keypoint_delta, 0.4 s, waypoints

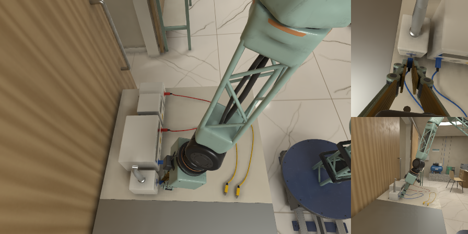R -116 764 202, -42 91 1, 3 0 100, 13. Base. Camera 818, -10 85 52, 99 11 0

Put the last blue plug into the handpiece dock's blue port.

R477500500496499514495499488 B500500500
